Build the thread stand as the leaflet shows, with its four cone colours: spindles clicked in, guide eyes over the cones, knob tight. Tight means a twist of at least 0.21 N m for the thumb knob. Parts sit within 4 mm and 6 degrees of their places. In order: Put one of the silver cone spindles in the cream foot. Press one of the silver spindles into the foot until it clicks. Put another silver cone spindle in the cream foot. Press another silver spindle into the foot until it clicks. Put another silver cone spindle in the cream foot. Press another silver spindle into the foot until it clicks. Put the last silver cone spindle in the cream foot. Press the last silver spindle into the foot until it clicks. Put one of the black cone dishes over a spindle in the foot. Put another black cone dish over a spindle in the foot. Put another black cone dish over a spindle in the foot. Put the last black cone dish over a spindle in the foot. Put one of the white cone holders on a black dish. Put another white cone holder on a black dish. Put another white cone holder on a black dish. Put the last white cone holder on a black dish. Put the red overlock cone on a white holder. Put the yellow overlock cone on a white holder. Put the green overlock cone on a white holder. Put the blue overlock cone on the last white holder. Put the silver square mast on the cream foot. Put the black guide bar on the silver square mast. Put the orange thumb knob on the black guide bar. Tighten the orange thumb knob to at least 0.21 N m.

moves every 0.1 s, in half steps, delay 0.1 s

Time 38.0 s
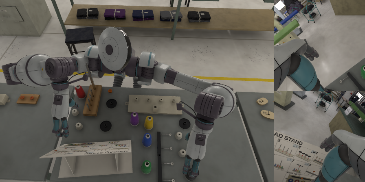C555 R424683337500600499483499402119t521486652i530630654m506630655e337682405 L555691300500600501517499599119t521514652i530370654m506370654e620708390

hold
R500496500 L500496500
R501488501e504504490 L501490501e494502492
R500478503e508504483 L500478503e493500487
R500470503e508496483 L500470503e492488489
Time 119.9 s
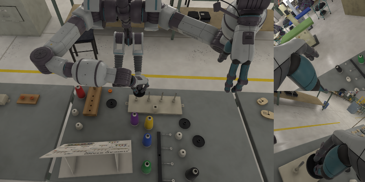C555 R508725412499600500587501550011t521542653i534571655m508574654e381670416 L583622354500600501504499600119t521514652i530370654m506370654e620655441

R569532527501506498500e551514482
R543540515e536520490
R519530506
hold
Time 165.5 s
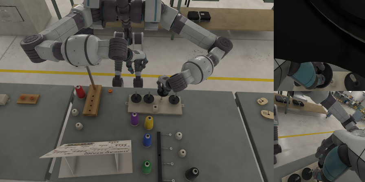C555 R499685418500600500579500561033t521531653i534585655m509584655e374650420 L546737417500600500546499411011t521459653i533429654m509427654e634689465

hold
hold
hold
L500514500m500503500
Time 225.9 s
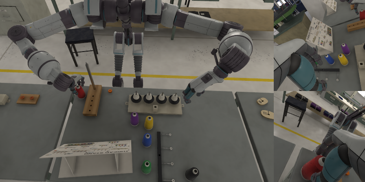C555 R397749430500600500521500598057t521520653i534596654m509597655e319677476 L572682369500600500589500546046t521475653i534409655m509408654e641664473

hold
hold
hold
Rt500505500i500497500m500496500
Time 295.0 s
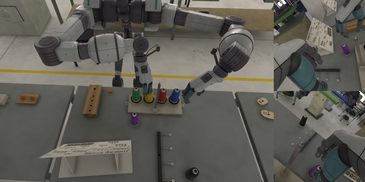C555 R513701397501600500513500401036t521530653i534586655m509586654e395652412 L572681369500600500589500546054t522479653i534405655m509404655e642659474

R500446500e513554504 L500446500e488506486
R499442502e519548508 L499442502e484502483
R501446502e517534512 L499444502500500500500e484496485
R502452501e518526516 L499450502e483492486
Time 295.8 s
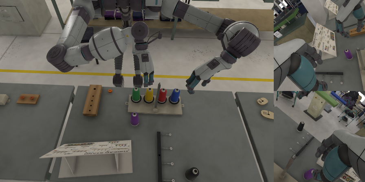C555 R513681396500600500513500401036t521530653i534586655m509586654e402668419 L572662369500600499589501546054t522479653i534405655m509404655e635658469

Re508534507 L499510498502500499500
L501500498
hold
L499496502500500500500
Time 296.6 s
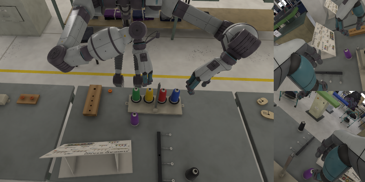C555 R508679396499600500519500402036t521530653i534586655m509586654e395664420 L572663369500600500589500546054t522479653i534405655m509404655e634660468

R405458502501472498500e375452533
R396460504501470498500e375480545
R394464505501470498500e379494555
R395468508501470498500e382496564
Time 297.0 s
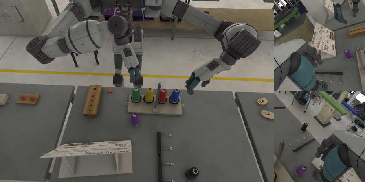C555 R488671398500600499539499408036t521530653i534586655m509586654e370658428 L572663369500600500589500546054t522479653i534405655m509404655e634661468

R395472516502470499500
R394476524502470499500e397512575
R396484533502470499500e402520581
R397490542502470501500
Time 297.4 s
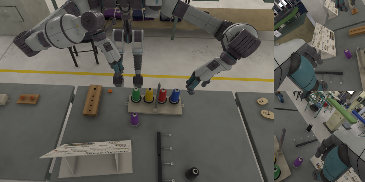C555 R466667403500600500558500418036t521530653i534586655m509586654e348660444 L572663369500600500589500546054t522479653i534405655m509404655e634661468

R399496544500470500500
R399504544501470498500
R398512540502470499500
R396516533502470499500
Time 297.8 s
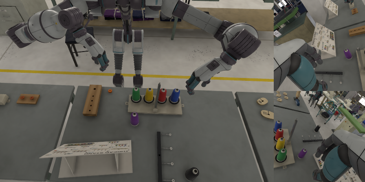C555 R446667412500600499574499433036t521530653i534586655m509586654e329661466 L572663369500600500589500546054t522479653i534405655m509404655e634660468

R394520526502470501500
R394524520502472501500e437482617
R395526516502472501500e445476613
R397530515501472498500
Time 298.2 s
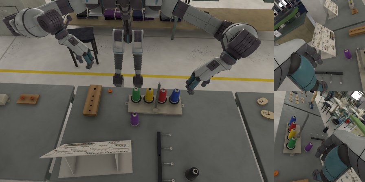C555 R424672417500600499586500450036t521530653i534586655m509586654e316657490 L572663369500600500589500546054t522479653i534405655m509404655e634660468

R412530513501476498500
R432528511502482501500 L500500500
R456522505
hold
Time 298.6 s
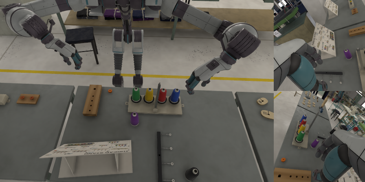C555 R409678420501600500592499462036t521530653i534586655m509586654e311654505 L572663369500600500589500546054t522479653i534405655m509404655e634660468

hold
R501500498
hold
R499500502500498500500 B500501500
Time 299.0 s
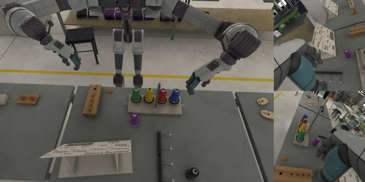C555 R409678419500600500592500461036t521530653i534586655m509586654e311654505 L572663369500600500589500546054t522479653i534405655m509404655e634660468

B500506500
R500500500500500500500 B500512500
B500519500
B500524500
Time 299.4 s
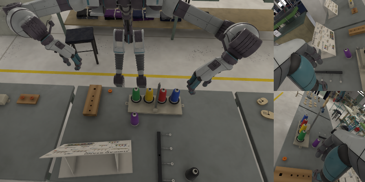C555 R413678419501600500592499462036t521530653i534586655m509586654e315654505 L575663369501600500589499546054t522479653i534405655m509404655e638660468

B500529500
B500533500
B500535500
B500536500
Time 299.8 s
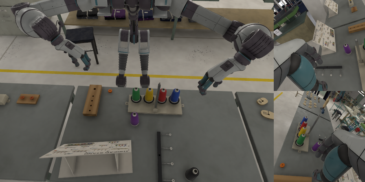C555 R426678419500600500592500462036t521530653i534586655m509586654e328654505 L589663368500600500589500546054t522479653i534405655m509404655e652660468

B500536500
B500535500
B500533499
B500530499
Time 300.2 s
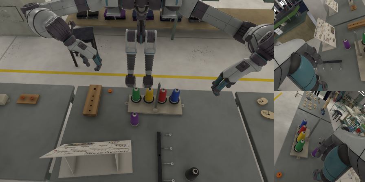C555 R441678418500600500592500462036t521530653i534586655m509586654e343654504 L604663368500600500589500546054t522479653i534405655m509404655e666660467

B500525500
B500519500
B500513500
B500507500
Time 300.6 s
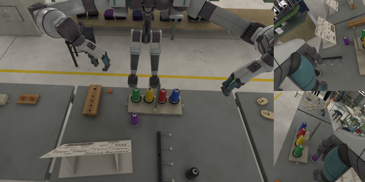C555 R450678418500600500592500462036t521530653i534586655m509586654e351654504 L613663367500600500589500546054t522479653i534405655m509404655e675660466

hold
hold
hold
hold
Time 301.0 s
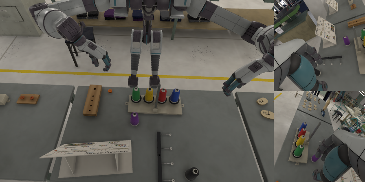C555 R450678418500600500592500462036t521530653i534586655m509586654e352654504 L613663367500600500589500546054t522479653i534405655m509404655e675660466

hold
hold
hold
R500500500
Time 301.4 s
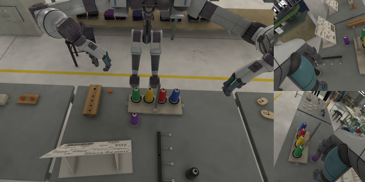C555 R450678418500600500592500462036t521530653i534586655m509586654e352654504 L613663367500600500589500546054t522479653i534405655m509404655e675660466

hold
hold
Lt500501500
Lt500505501i499494502m499507497
Lt500516501i495483502m498523483
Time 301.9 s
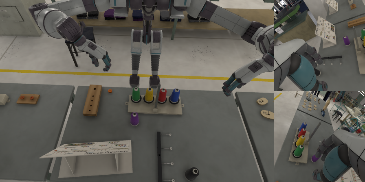C555 R450678418500600500592500462036t521530653i534586655m509586654e352654504 L613663367500600500589500546055t521480654i534403655m509406654e676660466

Lt500526500i494473500m498537462
Lt500525499i491478498m500530452
Lt500520497i492483496m501516463
Lm501505477
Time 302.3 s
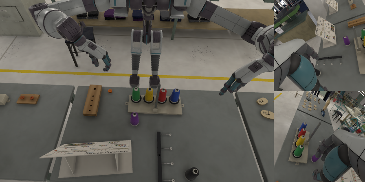C555 R450678418500600500592500462036t521530653i534586655m509586654e352654504 L613663367500600500589500546079t521509653i524374654m508444604e676660466

hold
Lm500500494
hold
hold
hold
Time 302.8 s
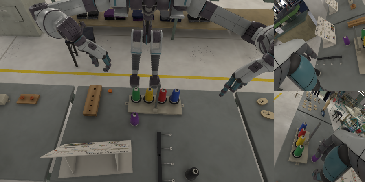C555 R450678418500600500592500462036t521530653i534586655m509586654e352654504 L613663367500600500589500546085t521514652i522372653m508445593e676660466

hold
R506504481500506500500 L486516490500502500500t500494502i499502501
R513510458500512500500 L469536478499506502500t500490501i499505501
R520516435500516500500 L453558463501510502500t500488501i500509501
R523518425500518500500 L443570453501512504500t500488500i500510501
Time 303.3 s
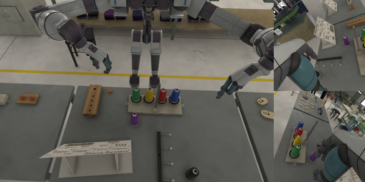C555 R453680411501600500589500455036t521530653i534586655m509586654e354658497 L608669364499600500591501542072t521504653i521378654m508445593e672664462

R521518431499518502500 L435578451499514504500t500490500i500510500
R518514449499514502500 L432578454499514504500t500489500i500510500
R510504474498508501500 L432576456499514504500t500490499i500510500
R502500492 L431576458499514504500t501490493i500510496
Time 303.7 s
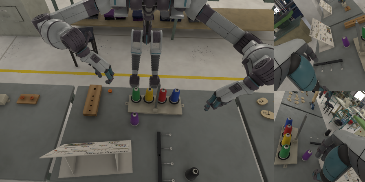C555 R456682399500600501585501447036t521530653i534586655m509586654e359663487 L594686353496600501594503533052t521491653i521391655m508445593e662673453

L432576456497512503500t502489486i501510491e452534460
L430576456497512503500t502490484i502510486e450530460
L432578456499514504500t501494488i502509485
L430580456499514504500t500494493i502509490
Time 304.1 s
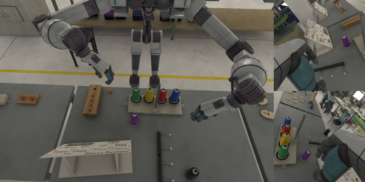C555 R456682399500600500584500446036t521530653i534586655m509586654e359663487 L579702344493600501597506523031t524477637i524406640m508445593e651680444

L432580456497514503500t500493496i502509495
L432578456497514503500t500491498i501510499
L431578458497512503500t501493500i501505500
L429578458497512503500t500495500i500503500
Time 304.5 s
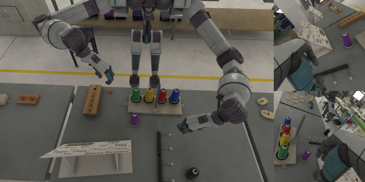C555 R456682399499600500584500446036t521530653i534586655m509586654e359663487 L564718335490600501599509513017t524468633i526417635m508446593e636687435

L430578456497512503500t500499500
L430576456497514503500
L430578456497514503500t500502500i500501500e412506459
L432578456497512503500t501498499i501505499m500500499
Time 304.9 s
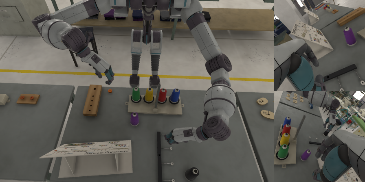C555 R456682399499600500584500446036t521530653i534586655m509586654e359663487 L549735326487599502599513503015t524467633i526418635m508446593e618690427

L434574457496510501500t500499500i500501500m500500501
L435570459496510501500t500498499i500502499m501500500
L447558463t500499500i500498500m500500501
L461542471
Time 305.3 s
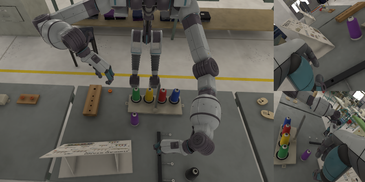C555 R456682399499600500584500446036t521530653i534586655m509586654e359663487 L536750318485599501599515496012t524465633i526420635m509446593e596688419

L480524483
hold
hold
hold
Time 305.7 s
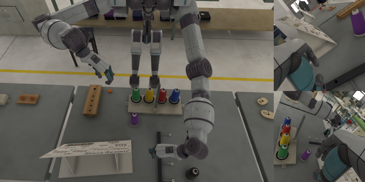C555 R456682399500600500584500447036t521530653i534586655m509586654e358663487 L534753316486599501599514496013t524465633i526418635m508446593e590687417

hold
hold
hold
L500498500
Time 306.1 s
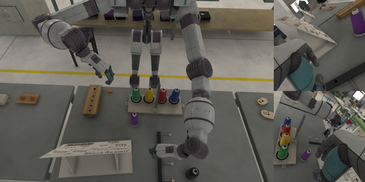C555 R456682399500600500584500446036t521530653i534586655m509586654e358663487 L534753316486599500599514496013t524465633i526418635m508446593e591687417

R500500500
hold
hold
L502530507
L507558517
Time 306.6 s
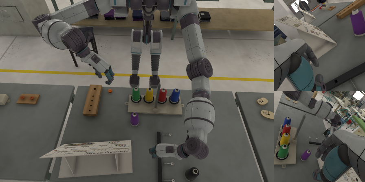C555 R456682399500600500584500446036t521530653i534586655m509586654e358663487 L534753316486599500599514496013t524465633i526418635m508446593e591688418

L510576522502502501500
R501500498 L509568517
L505558512
L502546507
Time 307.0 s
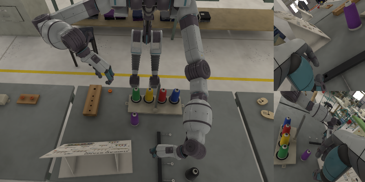C555 R456682399500600500584500446036t521530653i534586655m509586654e359663487 L536767320486599501599514496013t524465633i526418635m508446593e588693420

L498530501
L500522500
L501512498
hold
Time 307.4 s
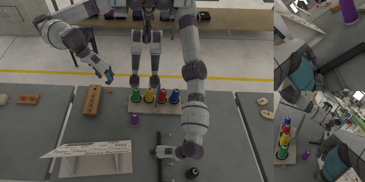C555 R456682399500600500584500446036t521530653i534586655m509586654e358663487 L536774321486599501599514496013t524465633i526418635m508446593e584693419

hold
hold
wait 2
L500502500
L500504500
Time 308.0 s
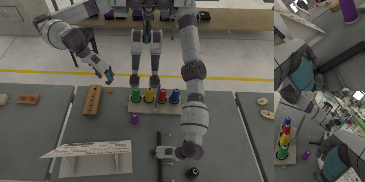C555 R456682399500600500584500447036t521530653i534586655m509586654e358663487 L536774321486599501599514496013t524465633i526418635m508446593e584693419

L500506500
L500500500
hold
hold
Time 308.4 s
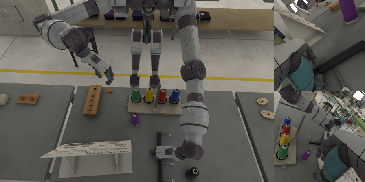C555 R456682399500600500584500446036t521530653i534586655m509586654e358663487 L536774321486599501599514496013t524465633i526418635m508446593e584693419

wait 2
Lt500501501
Lt500500501
Lt500497500i500503500
L500502500t500495500i500504500
Li500504500
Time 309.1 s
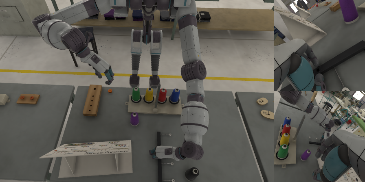C555 R456682399500600500584500447036t521530653i534586655m509586654e358663487 L536774321486599501599514496009t524463633i526421635m508446593e584693419

Li501504500
Lt500502500i500501500
L500502500t500498498i500504498m500500497
Lt501494497i501507497m500501496
Lt501493497i501507497
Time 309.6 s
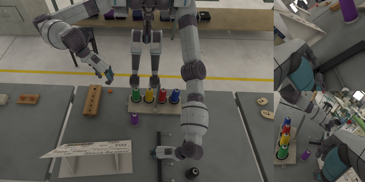C555 R456682399500600500584500446036t521530653i534586655m509586654e358663487 L536774321486599501599514496007t524462632i526423635m508446591e584693419

Lt501492497i502508497m500500496
Lm501500496
Li501508497m501500496
Lt501491497m500500496
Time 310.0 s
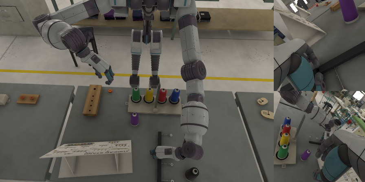C555 R456682399500600500584500446036t521530653i534586655m509586654e358663487 L536774321486599501599514496006t524462633i527424635m509446586e584693419

Lm500500496
hold
Lm500500497
hold
Lm500499498
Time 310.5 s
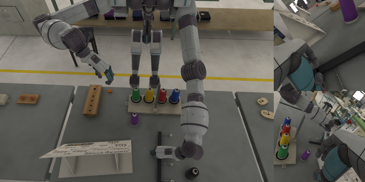C555 R456682399500600500584500446036t521530653i534586655m509586654e358663487 L536774321486599501599514496006t524461633i526424635m509446580e584693419

hold
Lm500498498
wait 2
L500478500500496500500
L500452500500490500500
L501426502500482500500
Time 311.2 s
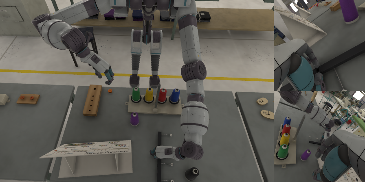C555 R456683399500600500584500446036t521530653i534586655m509586654e358663487 L535772320487599501599513498007t524461633i527424635m509444578e590695421

L500410508500476500500
L500400515500470500500
L499394518502468501500e589504531
L499392525502468501500e584494528
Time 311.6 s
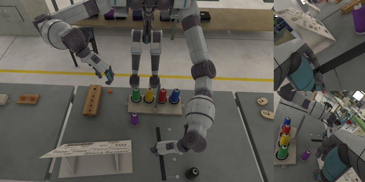C555 R456682399500600500584500447036t521530653i534586655m509586654e358663487 L536753322488599498598512516007t524461633i527424635m509444578e609699428

L498392527502466501500e574488525
L499394531502466501500
L500396535500466500500
L498398541500468500500
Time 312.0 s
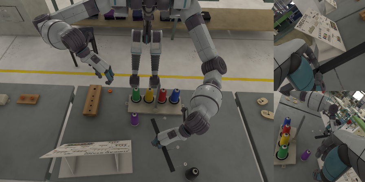C555 R456682399500600500584500446036t521530653i534586655m509586654e358663487 L535730328490599496591510540007t524461633i527424635m509444578e623696433

L498400547502468501500
L497402551502466501500
L497406558500466500500
L497412564500466500500
